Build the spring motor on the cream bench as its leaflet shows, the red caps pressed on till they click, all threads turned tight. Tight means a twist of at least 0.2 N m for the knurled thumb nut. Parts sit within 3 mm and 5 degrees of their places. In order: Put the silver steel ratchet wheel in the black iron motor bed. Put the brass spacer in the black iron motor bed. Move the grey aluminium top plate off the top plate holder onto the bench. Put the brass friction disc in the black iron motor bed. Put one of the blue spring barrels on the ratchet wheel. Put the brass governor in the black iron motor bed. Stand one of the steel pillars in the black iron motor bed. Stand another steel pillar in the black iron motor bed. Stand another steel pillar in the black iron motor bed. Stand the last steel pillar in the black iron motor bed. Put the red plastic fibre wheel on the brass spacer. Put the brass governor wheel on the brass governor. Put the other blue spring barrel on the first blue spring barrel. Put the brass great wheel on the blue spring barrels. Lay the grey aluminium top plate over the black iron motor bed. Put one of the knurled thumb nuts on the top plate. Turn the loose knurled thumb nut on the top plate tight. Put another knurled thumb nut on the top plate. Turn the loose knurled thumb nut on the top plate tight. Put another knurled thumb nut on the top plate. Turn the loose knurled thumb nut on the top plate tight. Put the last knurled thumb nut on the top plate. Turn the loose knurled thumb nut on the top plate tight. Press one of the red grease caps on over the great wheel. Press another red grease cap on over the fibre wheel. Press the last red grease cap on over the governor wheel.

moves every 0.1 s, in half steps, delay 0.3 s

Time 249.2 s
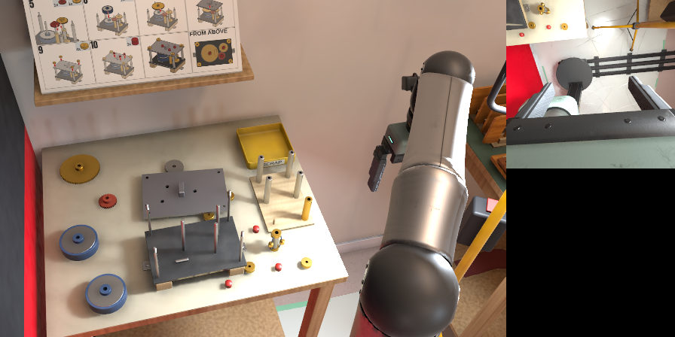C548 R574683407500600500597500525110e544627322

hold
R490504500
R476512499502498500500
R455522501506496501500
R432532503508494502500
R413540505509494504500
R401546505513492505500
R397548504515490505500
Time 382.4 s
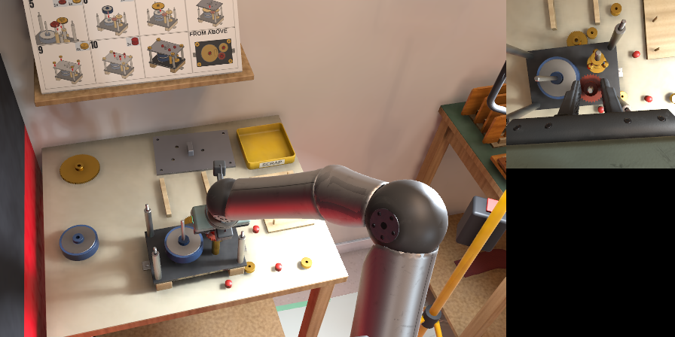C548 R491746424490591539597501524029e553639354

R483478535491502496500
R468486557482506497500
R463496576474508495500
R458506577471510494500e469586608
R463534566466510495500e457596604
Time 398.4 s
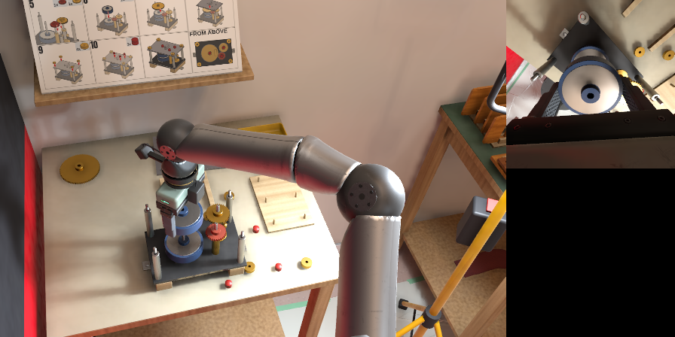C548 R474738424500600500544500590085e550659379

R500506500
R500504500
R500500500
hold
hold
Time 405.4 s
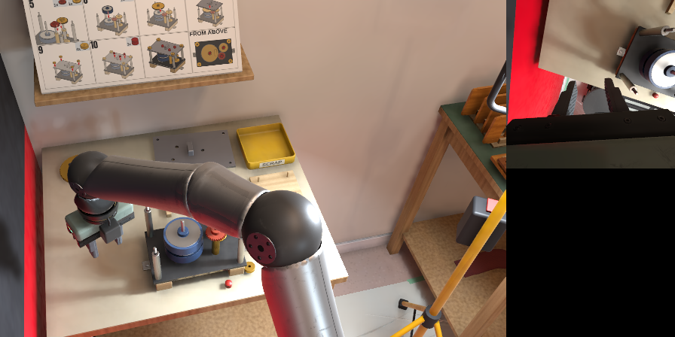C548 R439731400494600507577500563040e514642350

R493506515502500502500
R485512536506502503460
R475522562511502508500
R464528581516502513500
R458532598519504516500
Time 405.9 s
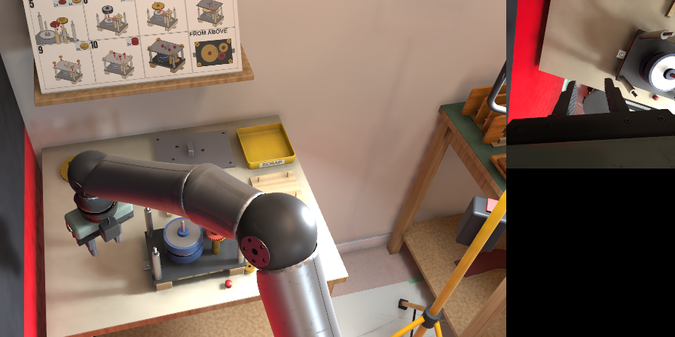C548 R437732403493599508577500563040e512642349

R452534607525504519500
R450534608529504520500
R450534610530504522500
R451534613530504522500
R452532611530506522500
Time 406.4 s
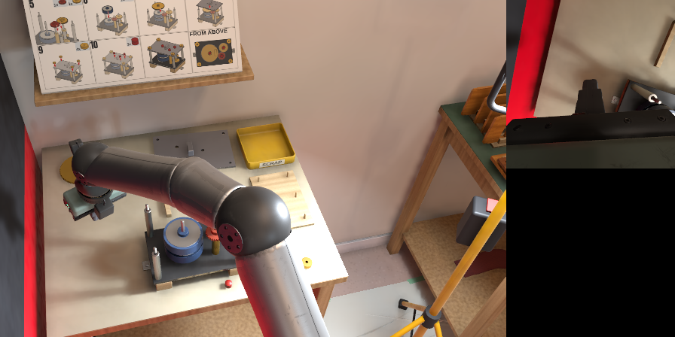C548 R428739425482596523579500561000e505651359

R452532611532506523500
R452532611532504523500
R454534609531504520500
R455534603529504520500
R457536595525504517500
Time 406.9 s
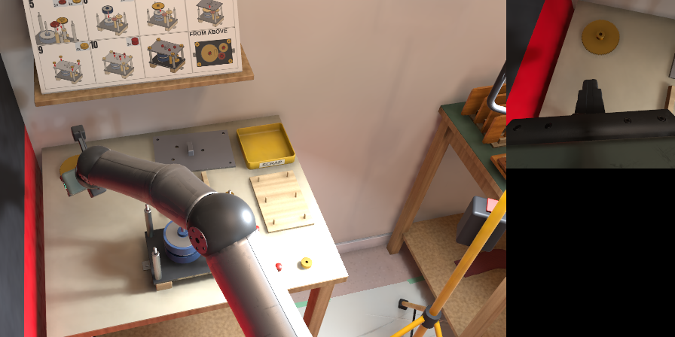C548 R413749459465578551582500557000e495667369

R463538582522504514500
R474540562517502509500
R481538543513502507500
R489530524
R495524507504500503500
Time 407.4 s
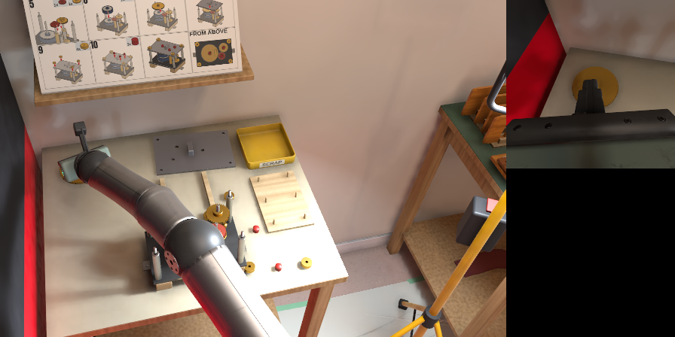C548 R402760484457559568584500554000e484696377

R500512502
hold
hold
hold
R500502500
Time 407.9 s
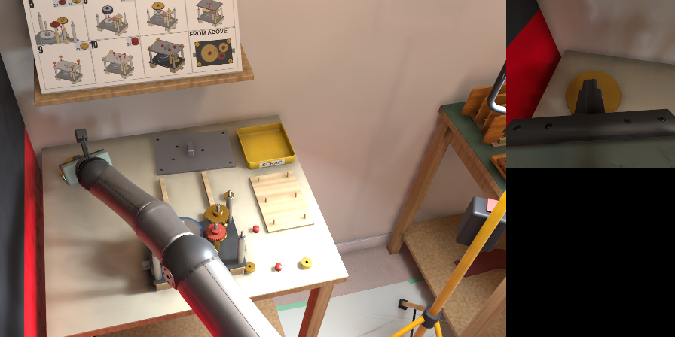C548 R400766489455555571585500553000e482710379

R500504502
R499508504
R499510506
R499510504
R500508500
R500508500
R498508500
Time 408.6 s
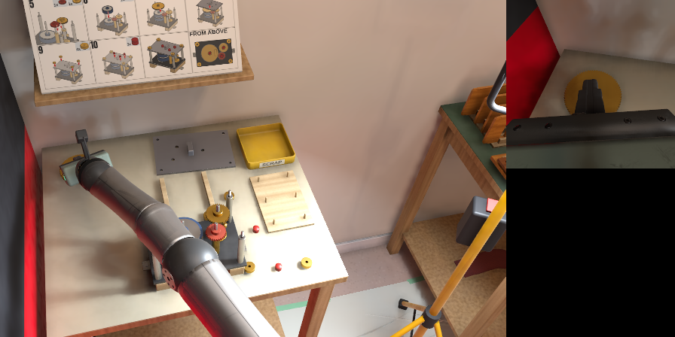C548 R400768489456555571585500553000e482713380

R500510500
R500508500
R500506500
R500506500
R500506500
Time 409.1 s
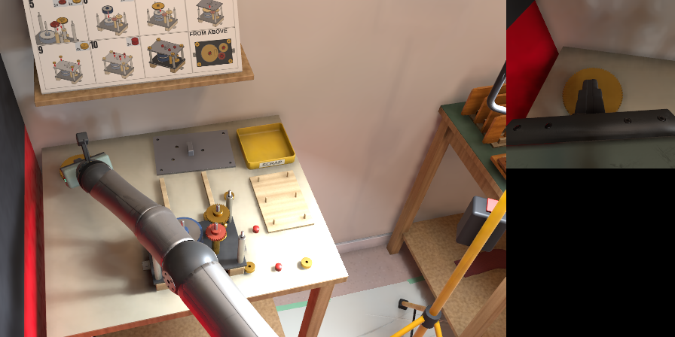C548 R400770489455555571585500553000e482716380

R500508500
hold
R500500500500500500500
hold
hold
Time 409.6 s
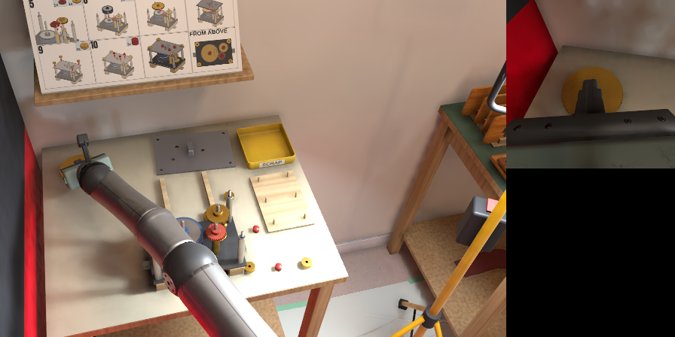C548 R400771490455554571585500553000e481717380

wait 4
R502502498
R502504498498500500500
R505506493493500496500
R509506483487500491500
R513506476482500488500
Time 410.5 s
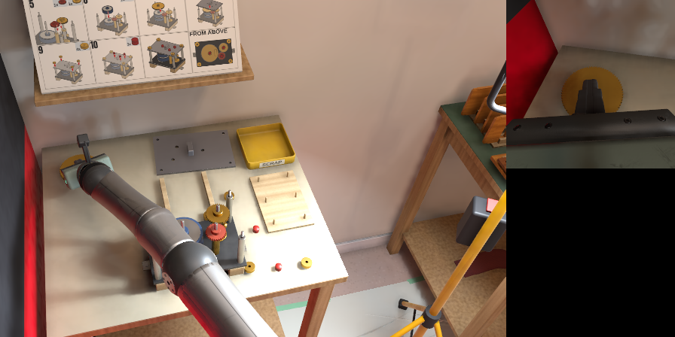C548 R400771490455554571585500553000e481716380

R513502474480500488500
R516498471482500488500
R515500466480500488500
R514500470482500488500
R513500474483500491500
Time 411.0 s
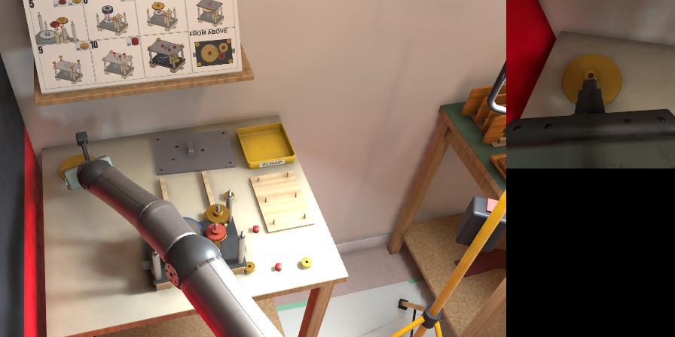C548 R403772485460566564585500553000e483711381

R509494483489500494500
R503488494
hold
R500498500
hold
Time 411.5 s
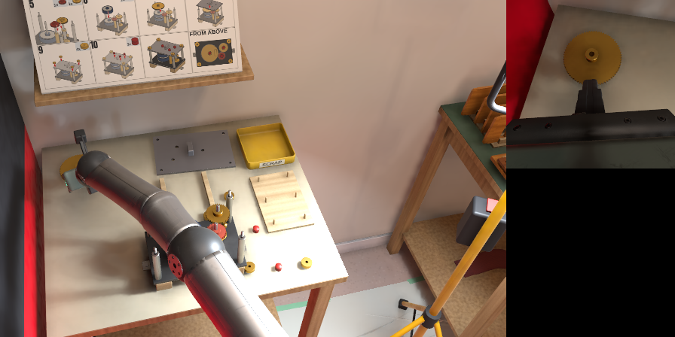C548 R406771477467578553585500553000e484705381

hold
R495492513507500505500
R486484528517500509534
R482480537524500515500
R478478540529500518500
R480476539527500518500
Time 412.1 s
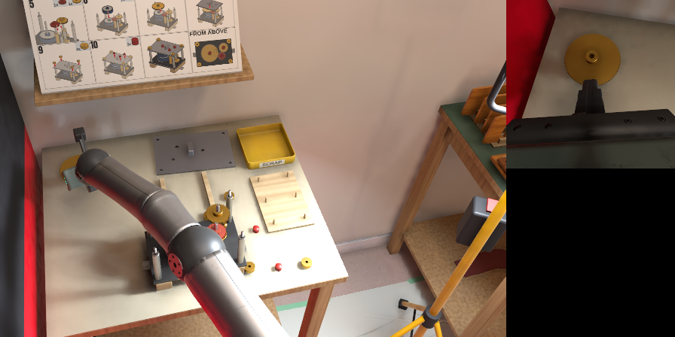C548 R406770478466578553585500553000e485705381

R482480531522500514500
R490494520513500507500
R496508507506500503500
hold
hold
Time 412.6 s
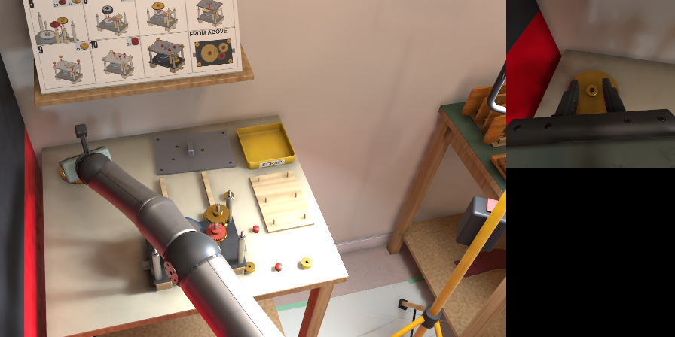C548 R401764489456557570585501553034e483709380

hold
hold
R498512500
R498524502
R498530502
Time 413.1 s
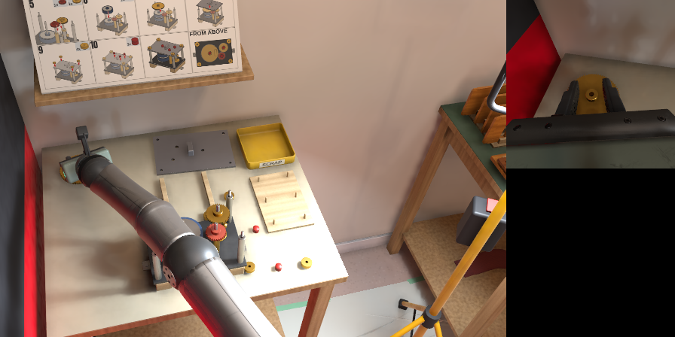C548 R400765490455554571585500553034e482711380

R500530500
R500526500
R500518500
R500508500
hold
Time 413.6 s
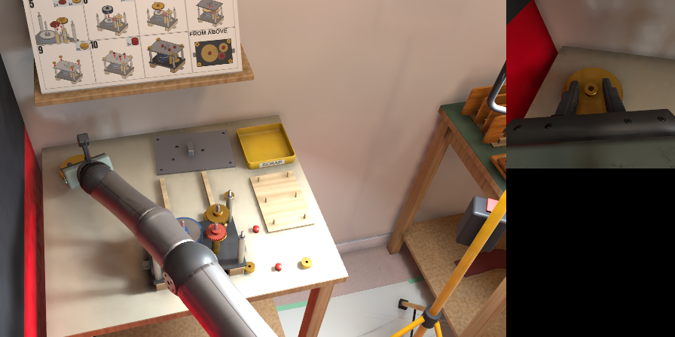C548 R400772490455554571585500553034e482716380

hold
R500500500500500498466
hold
hold
hold
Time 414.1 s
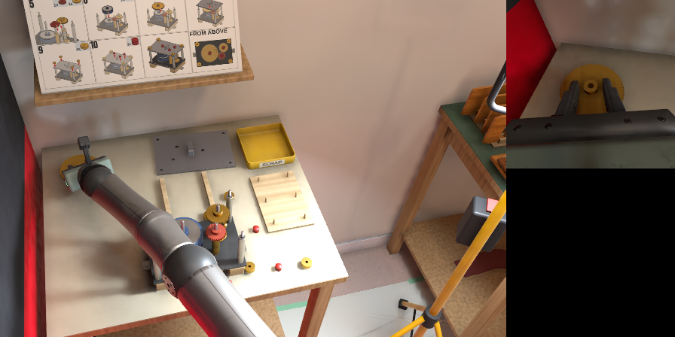C548 R400773490455554571585500553034e481719380

hold
hold
R504502489
R509502475
R515502466
R519500463
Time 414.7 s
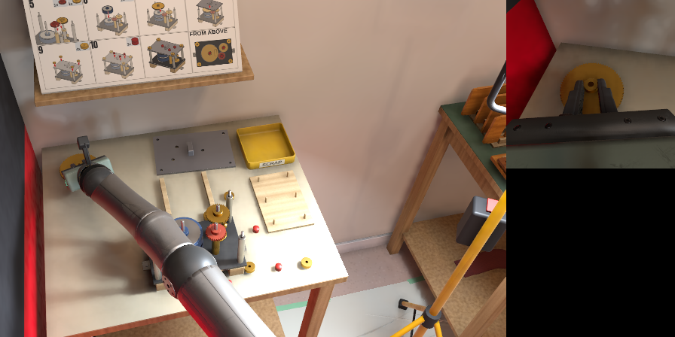C548 R400773490456554571585500553020e481719380

R521500465
R515500474
hold
hold
hold
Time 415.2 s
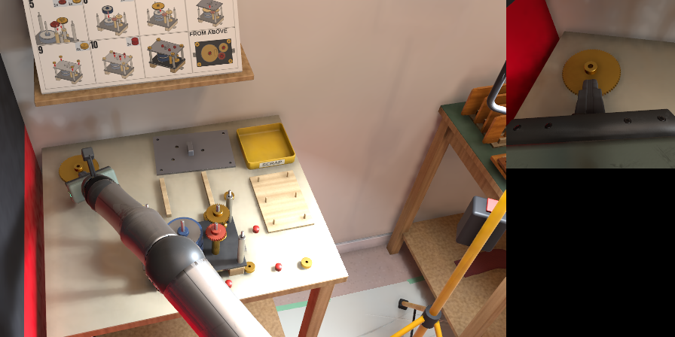C548 R404773480455554571585500553000e476701373

hold
R500500500500500500533
hold
R497498504
R494498511
R489498516500498500500
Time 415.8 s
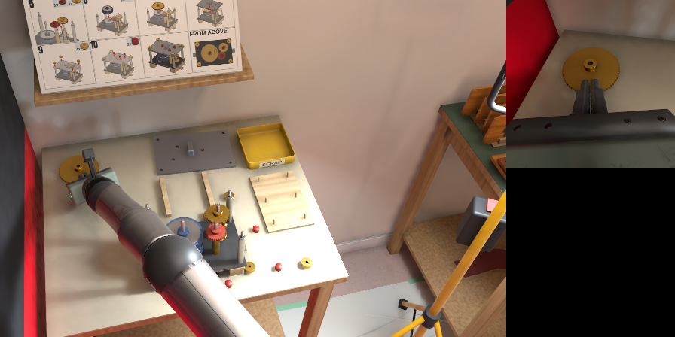C548 R405773480456554571585500553018e475699371

R488498522502496502500
R487498526
R485500526500498500500
R486500522502496500500
R492502521
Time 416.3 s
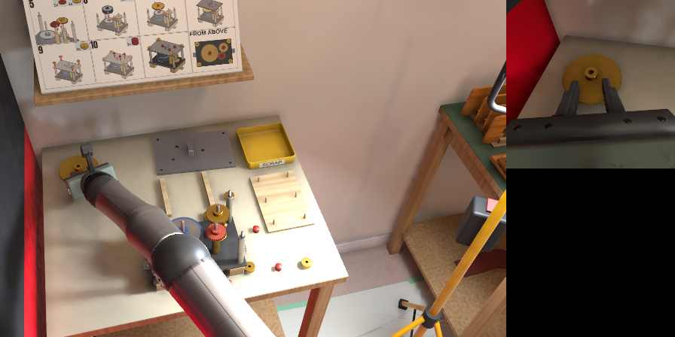C548 R402773484454554571584500554033e478704375

R493502517
R494502511
R496502507
hold
hold
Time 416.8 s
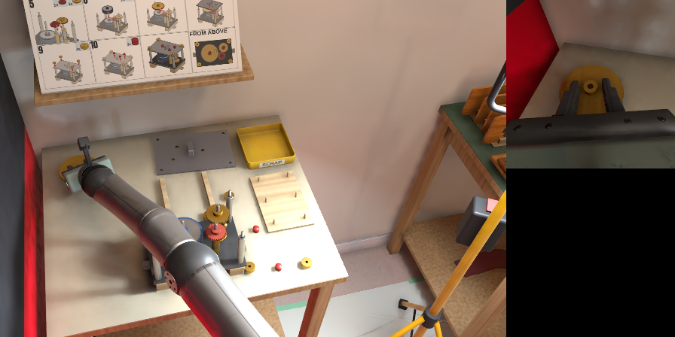C548 R399773490453553570583500556033e482717381

hold
R500500500
hold
R500500500500500500467
hold
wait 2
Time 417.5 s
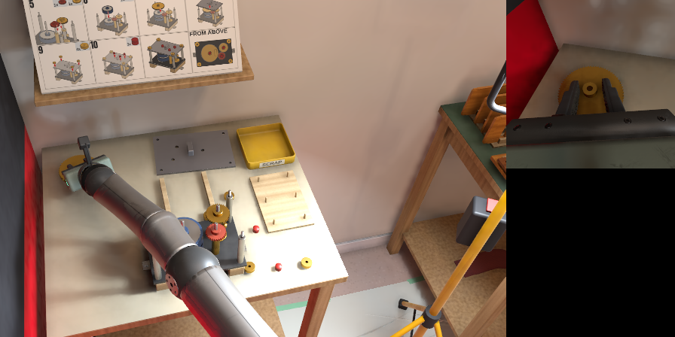C548 R399773490453553570583500556033e483721381

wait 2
R500502490500504500500
R508504481500512500500
R518504469498522500500
R530504463498530498500
R534502462498536498500
